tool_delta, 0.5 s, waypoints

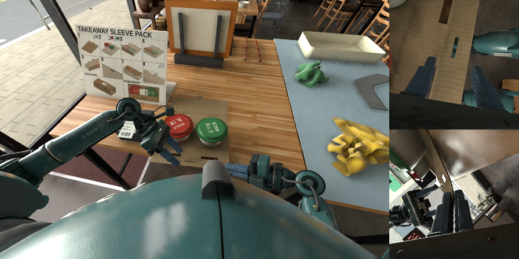R 112 473 208, -83 41 38, 18 84 -52, 5. L -58 455 245, 60 73 -31, -9 -33 -94, 51. Base. Head 7 52. Camera 507, 0 79 62, 100 0 0

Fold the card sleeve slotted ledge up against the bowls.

R502477493508496530496 L539520483527526507500 B500500500
